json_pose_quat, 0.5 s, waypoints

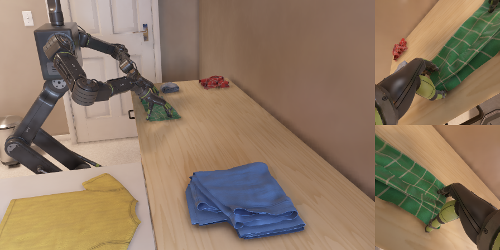R 470 -252 793, 2 0 -100, 99 10 2, 96, tips 15 -11 123, 21 101 126, 4 106 125, -13 106 122, -28 104 102. L 440 15 795, 0 1 -100, -100 10 0, 66, tips 15 -13 125, 21 -91 126, 4 -98 125, -13 -92 122, -27 -91 108. Base. Camera 315 -1762 1423, 18 89 -41, 98 -20 -2
{"right": {"position": [0.470, -0.252, 0.793], "rotation": [0.010, 0.669, 0.743, 0.007], "gripper": 0.096, "thumb": [0.015, -0.011, 0.123], "index": [0.021, 0.101, 0.126], "middle": [0.004, 0.106, 0.125], "ring": [-0.013, 0.106, 0.122], "little": [-0.028, 0.104, 0.102]}, "left": {"position": [0.440, 0.015, 0.795], "rotation": [0.004, -0.672, 0.740, 0.004], "gripper": 0.066, "thumb": [0.015, -0.013, 0.125], "index": [0.021, -0.091, 0.126], "middle": [0.004, -0.098, 0.125], "ring": [-0.013, -0.092, 0.122], "little": [-0.027, -0.091, 0.108]}, "base": [0.000, 0.000, 0.000]}

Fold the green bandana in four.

{"right": {"position": [0.459, -0.253, 0.787], "rotation": [-0.001, 0.669, 0.743, -0.002], "gripper": 0.087, "thumb": [0.016, -0.012, 0.123], "index": [0.021, 0.106, 0.124], "middle": [0.004, 0.097, 0.127]}, "left": {"position": [0.429, 0.016, 0.790], "rotation": [0.003, -0.672, 0.740, 0.008], "gripper": 0.069, "thumb": [0.015, -0.007, 0.125], "index": [0.021, -0.089, 0.126], "middle": [0.004, -0.093, 0.125], "ring": [-0.013, -0.087, 0.122], "little": [-0.027, -0.088, 0.109]}}
